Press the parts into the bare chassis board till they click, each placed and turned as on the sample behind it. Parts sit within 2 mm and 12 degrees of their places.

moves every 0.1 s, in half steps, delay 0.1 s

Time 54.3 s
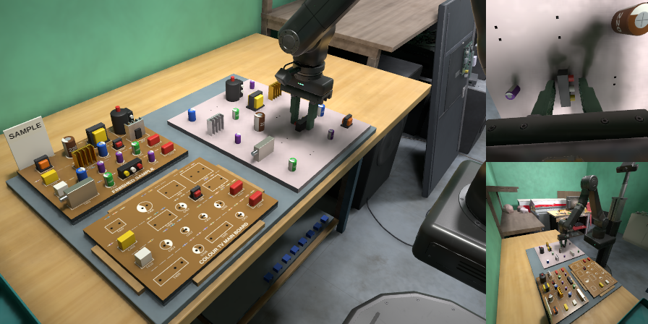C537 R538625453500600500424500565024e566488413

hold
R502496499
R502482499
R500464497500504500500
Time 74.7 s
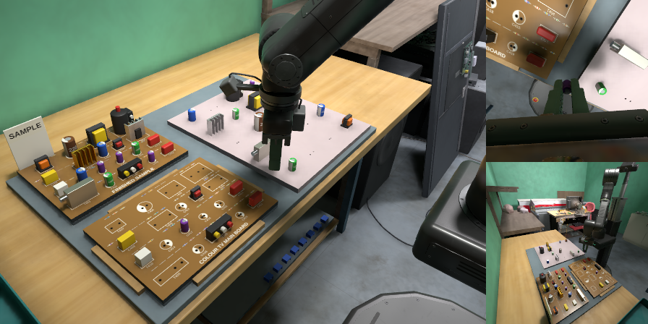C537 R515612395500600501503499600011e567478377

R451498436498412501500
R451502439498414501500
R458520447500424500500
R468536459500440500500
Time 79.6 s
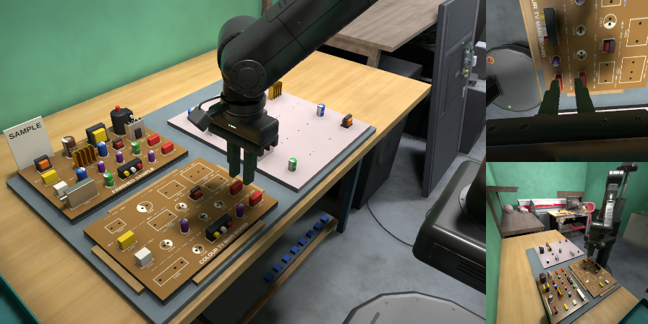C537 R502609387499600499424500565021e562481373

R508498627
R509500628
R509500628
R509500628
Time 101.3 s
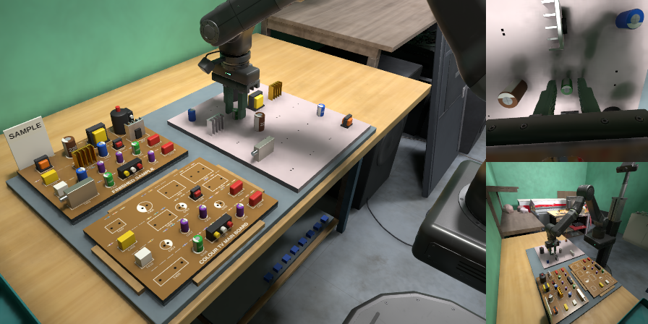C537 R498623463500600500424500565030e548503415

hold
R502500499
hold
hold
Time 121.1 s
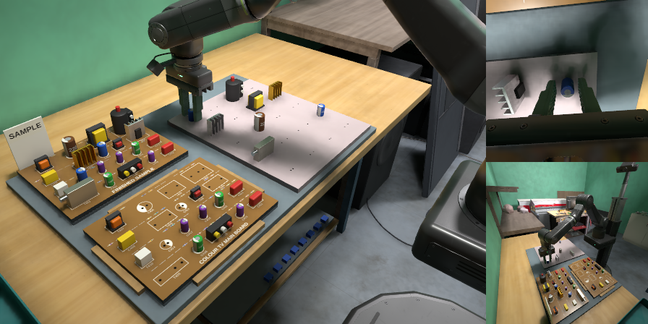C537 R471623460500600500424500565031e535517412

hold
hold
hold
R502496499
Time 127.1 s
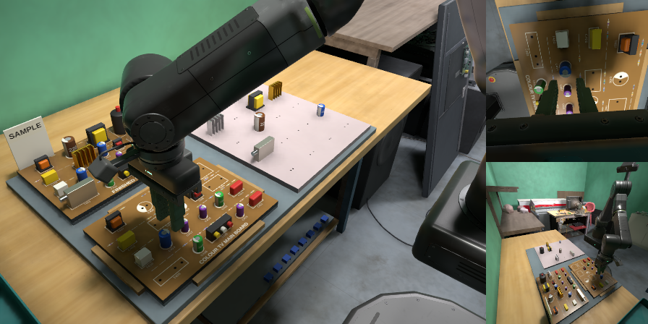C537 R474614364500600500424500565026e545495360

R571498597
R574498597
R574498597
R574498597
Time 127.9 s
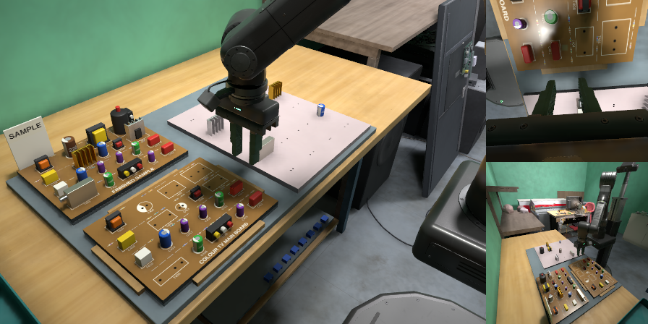C537 R505612406500600499424500565032e560483382

R574498597
R574500597
R571498597
R571498597
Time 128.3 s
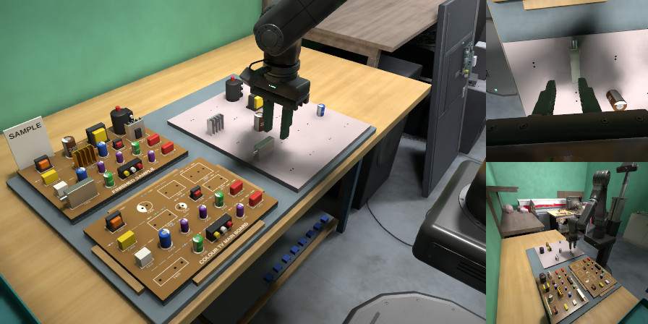C537 R521612427499600499424500565032e567480393

R571498597
R574500597
R573500598
R569500594
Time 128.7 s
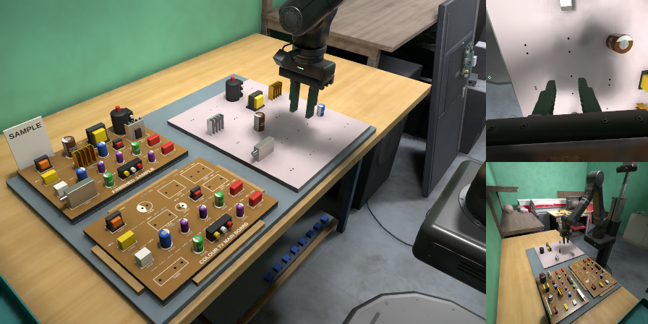C537 R538612449499600499424500565032e573480405

R559506579
R545512559
R524520532
R508522509
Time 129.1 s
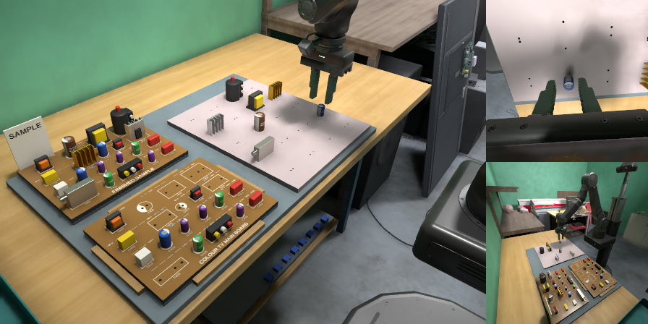C537 R551614466500600499424500565032e578483416

hold
R500502500
hold
hold
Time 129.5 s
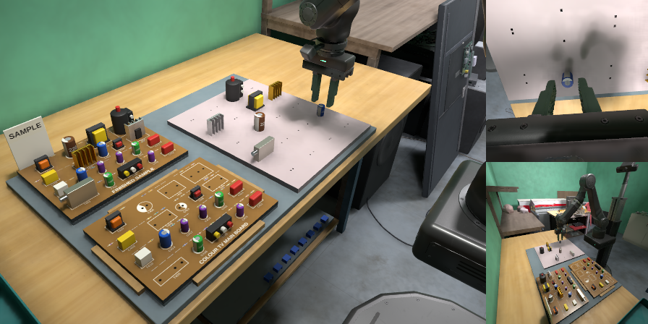C537 R552617468500600500424500565032e577484418

R499512498
R499524498
R502526499
R502522499
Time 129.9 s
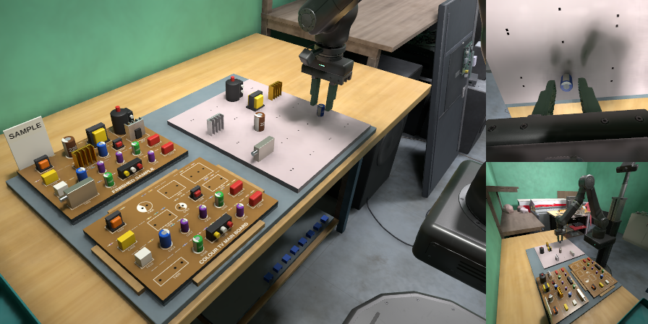C537 R551621468500600500424500565032e575486420

R502514499
R502506499500500500468
R502502499
hold
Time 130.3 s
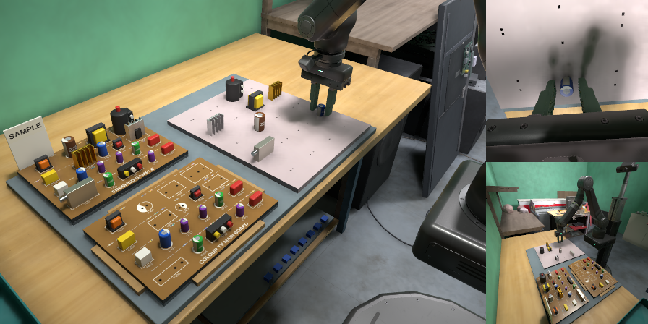C537 R551623468500600500424500565032e573488422

hold
hold
hold
R502496499
R502482499
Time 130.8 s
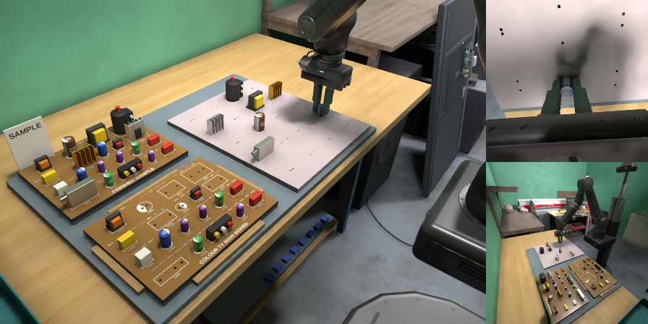C537 R551624468500600500424500565016e573488422

R499462496500502500500
R487434482500516500500
R472416466500534500500
R451428442500558500500
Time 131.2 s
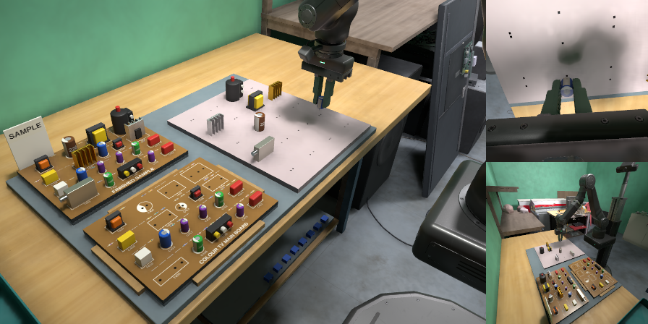C537 R550615467500600500428500569016e577483416

R433452423500578500500
R425476414500586500500
R425492414498590501500
R426500413498590501500
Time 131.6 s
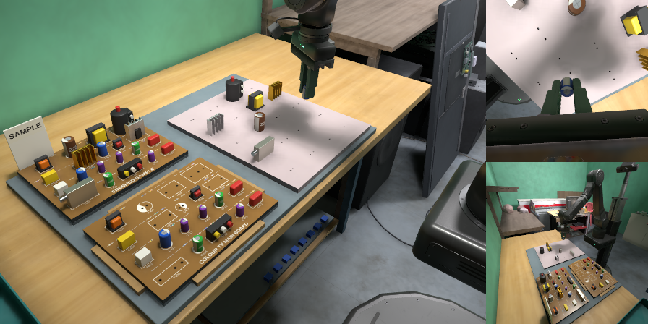C537 R536604451500600501473499596016e577478403

R425500411498590501500
R423500413498590501500
R425500414498590501500
R425500414498590501500
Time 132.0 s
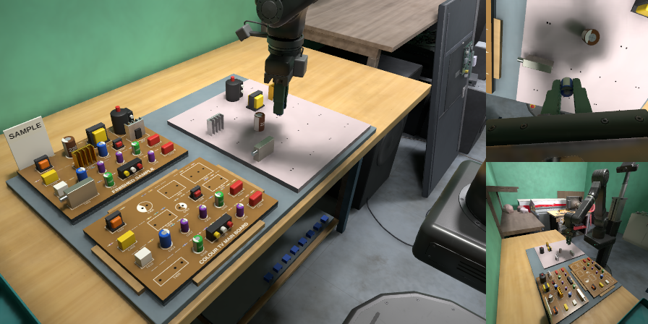C537 R519604432500600500541500591016e571478393

R423500413500592500500
R425500414500592500500
R425500414500590503500
R426498413500590503500
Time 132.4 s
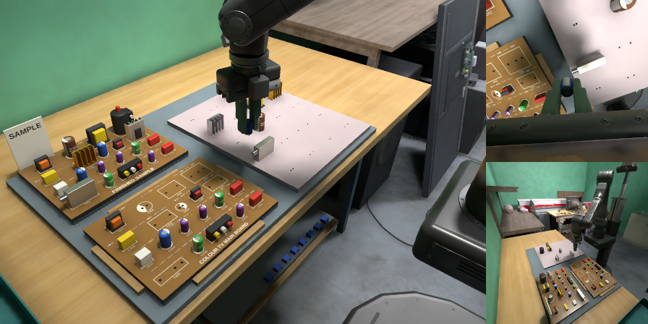C537 R502604413501600501590499544016e563481384

R426500413498590501500
R426512416498590501500
R427528417498588501500
R438554427498578501500
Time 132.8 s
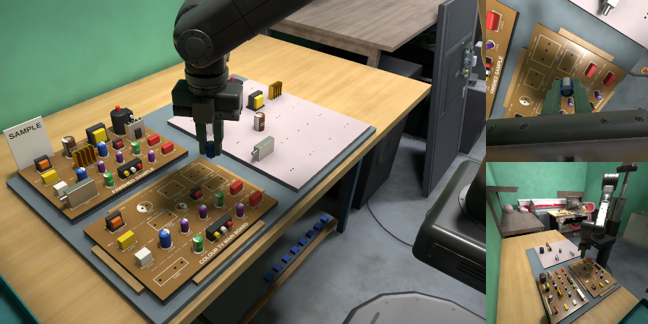C537 R485605394500600500597500477016e554487376

R452570444501562502500
R473556468501536502500
R491532489500514503500
R500512500
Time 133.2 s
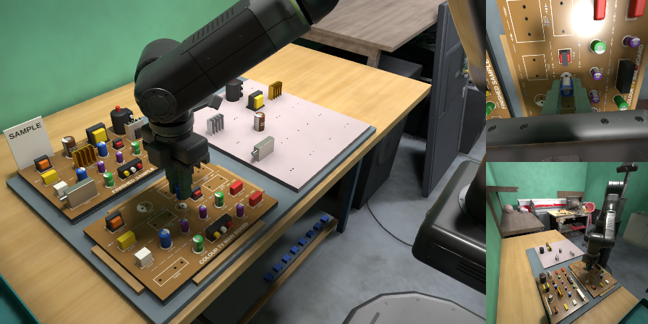C537 R474618381501600501577500436016e542497369

R504504502
hold
R503498500
hold
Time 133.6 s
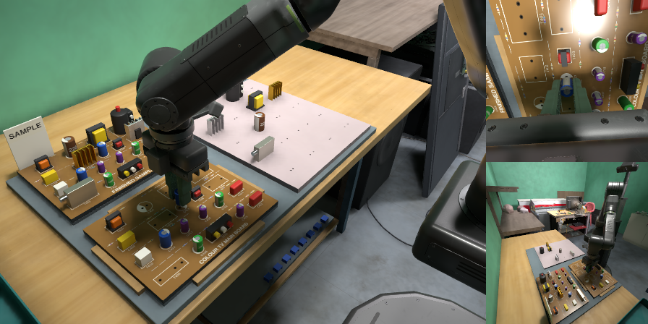C537 R474620381500600500576500435016e541498369

R502502499
R502506499
R504506502
R507504505
R504508502
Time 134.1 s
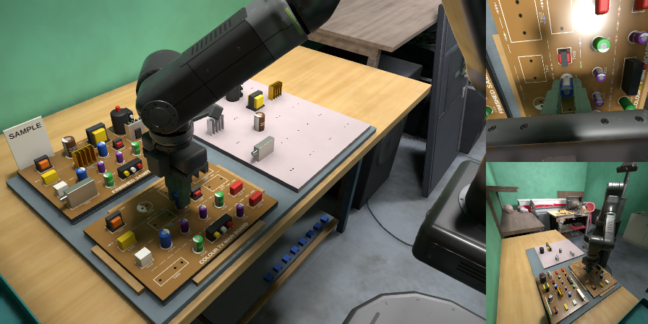C537 R474621381500600500576501435016e540499369

R503514500
R502524499
R502530499
R502528499
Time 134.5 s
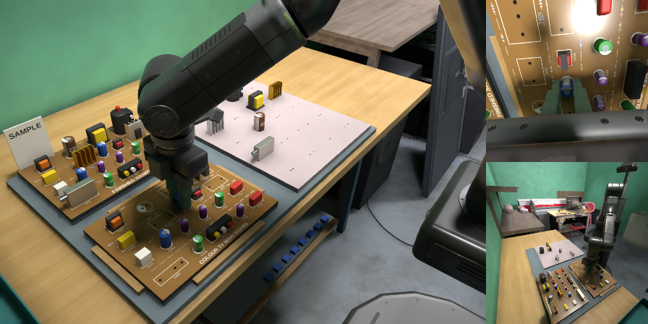C537 R474623381500600500576500435016e539500369

hold
hold
R503516500
R503506500
R503500500
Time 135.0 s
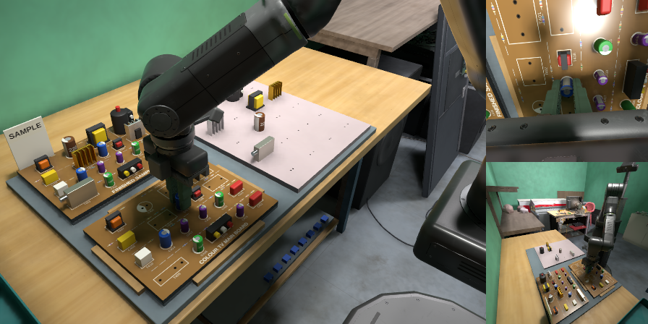C537 R474623381500600500576501435016e539500369

R503496500
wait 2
R502496499500500500510
R502498499
hold
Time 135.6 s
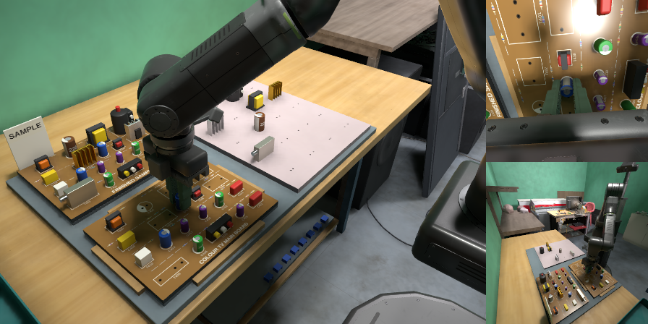C537 R474623381500600500576500435016e540500369

hold
R503498500
R504496502
R504482502
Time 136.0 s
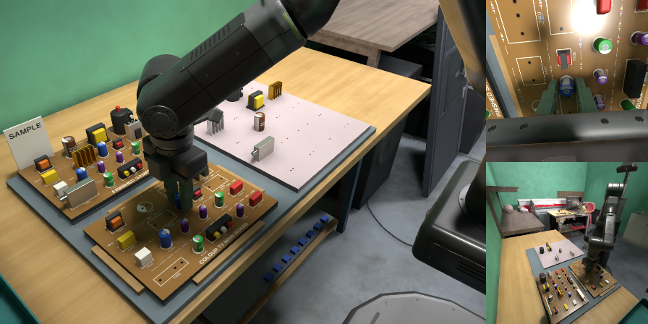C537 R474623381500600500576500435026e540500369

R507468505
R521454522
R541452542500500500503
R564468566
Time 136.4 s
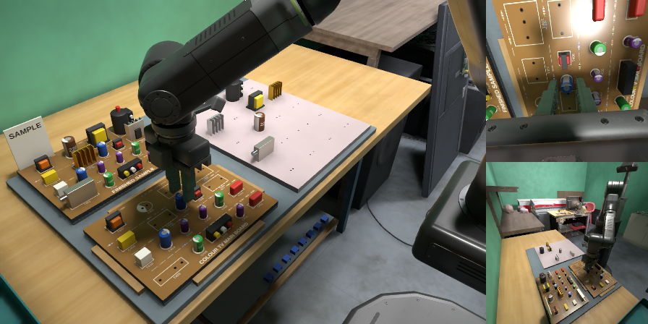C537 R475616383500600500576500435026e544496370

R580488585
R586498589
R586500589
R586498589
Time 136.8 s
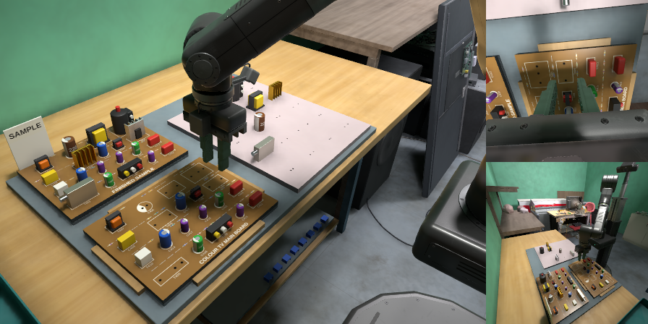C537 R491612400500600500576500435029e553488379

R585498588
R573498574
R556500557
R533510533
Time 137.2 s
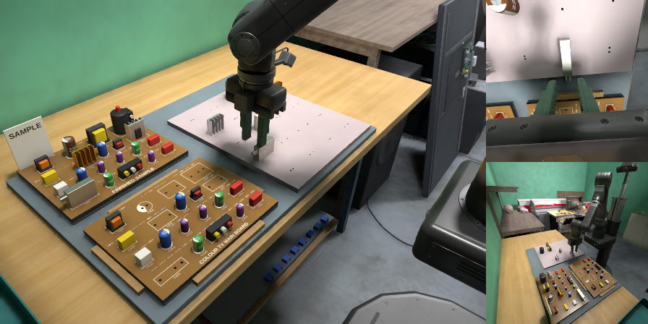C537 R509612419499600500576500435029e561483389

R512516511
R503510500
hold
hold
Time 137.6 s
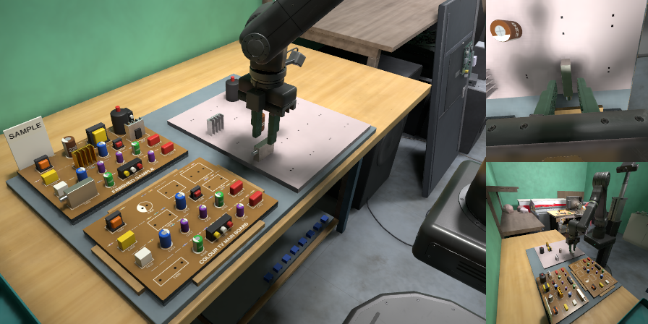C537 R513615423500600500576500435029e561483391

R503512500
R503526500
R501530502
R501524502
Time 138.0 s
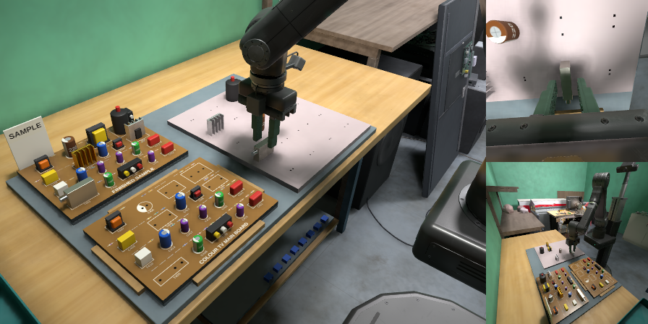C537 R513618423500600500576500435029e559485392

R503516500
R502506499498500501471
hold
R503500500
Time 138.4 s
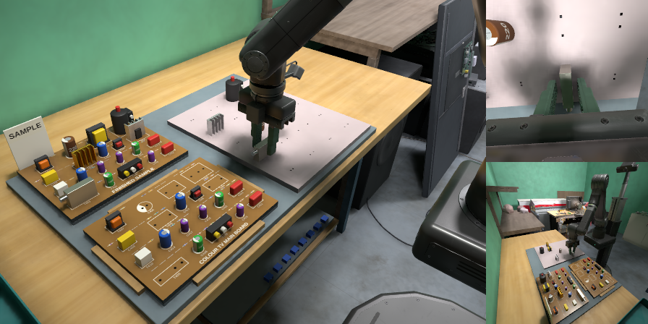C537 R513622423500600500576500435029e557487393

hold
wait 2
R503496500
R503482500
R499462496
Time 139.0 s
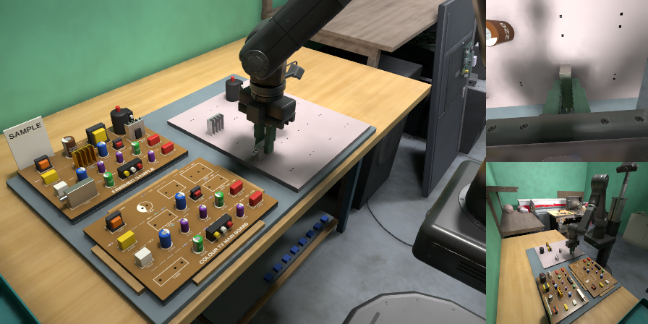C537 R513622423500600500576500435013e557487393

R491434477
R480418454
R462434422
R450464395
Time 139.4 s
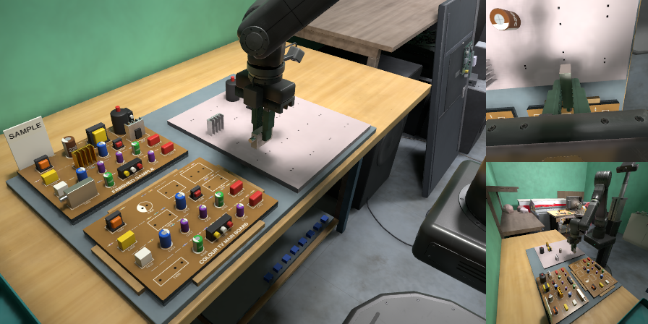C537 R511609418499600500576500435013e564481388

R443486383
R442496382
R442498382
R443498380
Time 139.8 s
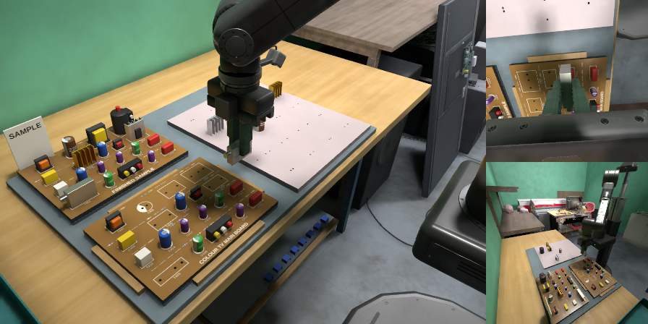C537 R499604394500600500576500435013e562481375

R444500382
R443502383
R443508383
R447518388
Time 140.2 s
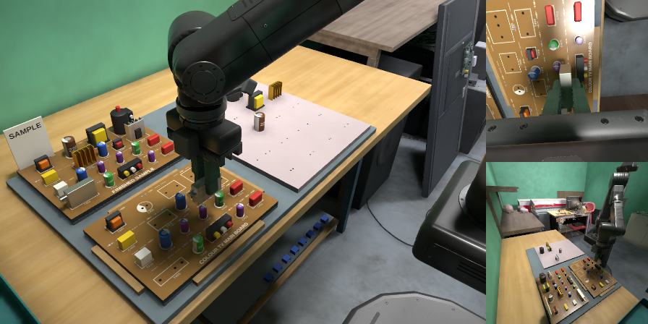C537 R485604367500600500576500435013e556486363

R456544408
R468564435
R483556467
R495534491
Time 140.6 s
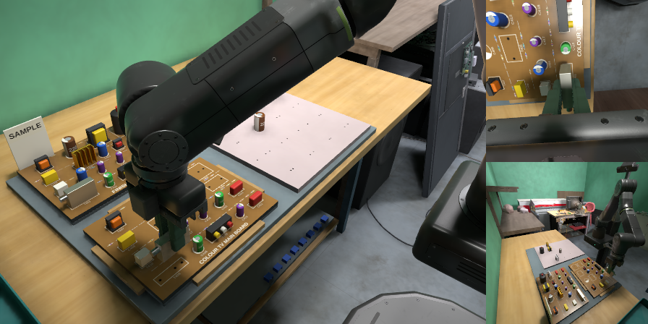C537 R475613347500600500576500435013e547496352

R503514500
R504504502500500500500
hold
hold
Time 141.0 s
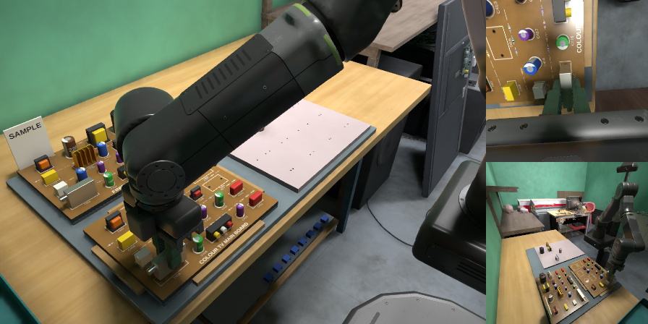C537 R475618346500600500576500435013e544498350

hold
hold
hold
R501498502
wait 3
R503502500
R502506499
R501506502
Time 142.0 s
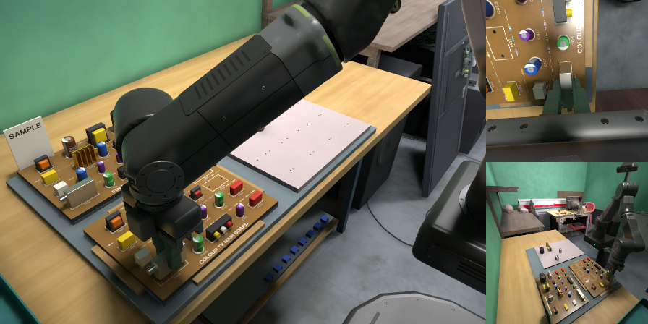C537 R474619346500600500576500435013e544499350

R504502505
R505506503
R504512502
R503522500
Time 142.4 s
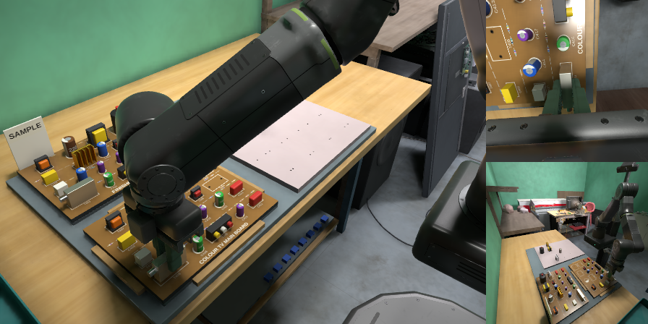C537 R474620346499600499576500435013e543499350

R501528502
R503530503
hold
hold
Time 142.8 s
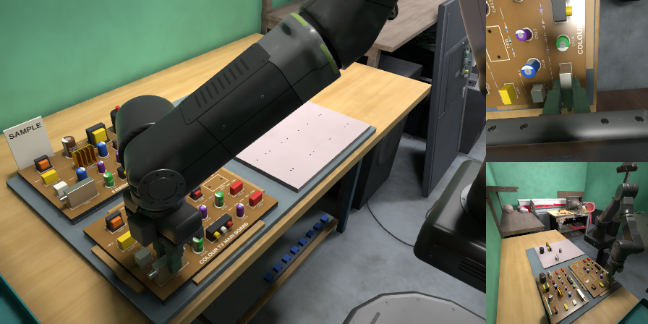C537 R474621346500600500576500435013e542500350

R503518503
R503508503
R503500503
R503496503
hold
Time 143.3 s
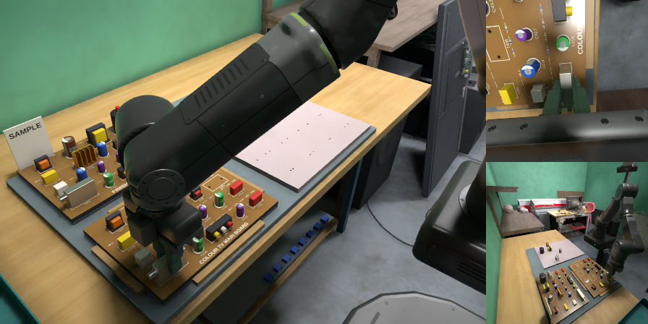C537 R474621346500600500576500435013e543500350

R503494503
hold
hold
R503496503502500499510
hold
R503498503
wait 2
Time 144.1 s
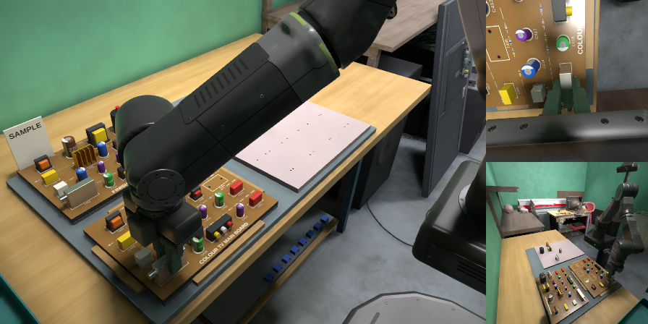C537 R474621346500600500576500435018e543500350

R502494499
R502482499
R503468503
R510452521
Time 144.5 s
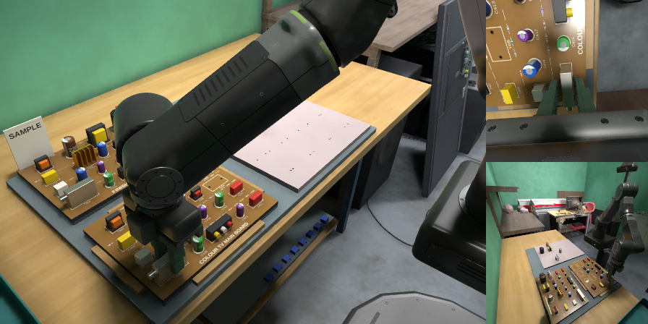C537 R474619346500600500576500435023e544499350

R516448541500500500515
R528464573
R538486601
R543498616
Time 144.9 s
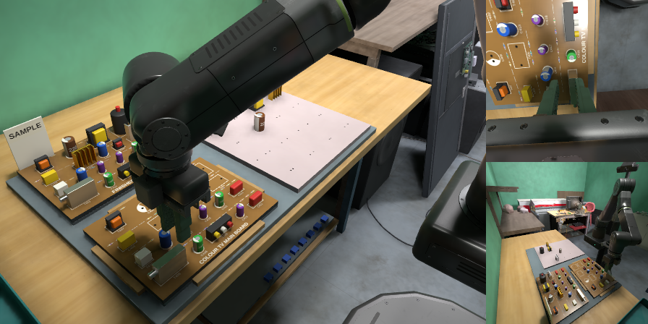C537 R478610355500600500576500435023e549492356

R544500617
R543498618500500500500
R543498618
R544498617
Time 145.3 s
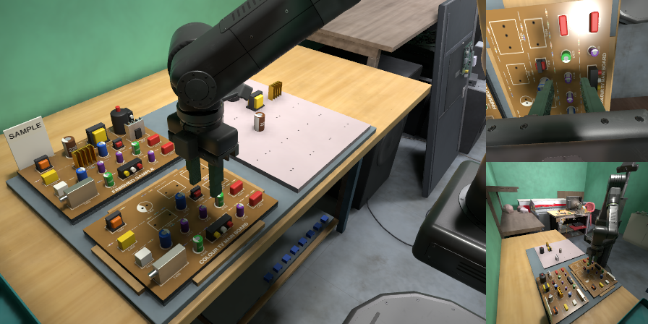C537 R487610381500600500576500435038e553487369

R544500617
R543498618
R544498617
R544498617
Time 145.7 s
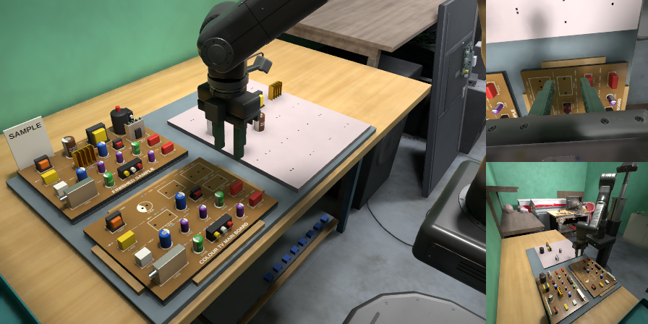C537 R496610407500600499576500435038e556485383

R544500617
R544500617
R542500614
R535502597
